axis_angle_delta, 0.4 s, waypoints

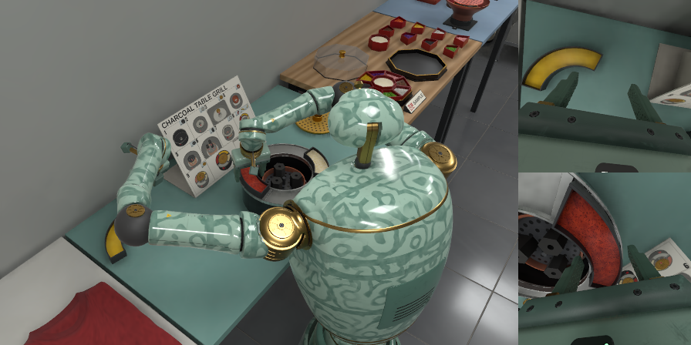R 487 100 126, 20 -5 -98, 19 98 -1, 71. L 576 411 147, 38 13 -92, 33 -94 0, 81. Base. Camera -487 624 1130, 64 -37 -67, -50 -87 0

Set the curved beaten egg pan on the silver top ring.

right position: 0.0 0.0 0.3; rotation: -0.43 -0.83 0.35 0.1
left position: 0.0 0.2 -0.1; rotation: -0.01 -0.01 -1.00 0.5
base: 0.0 0.0 0.0
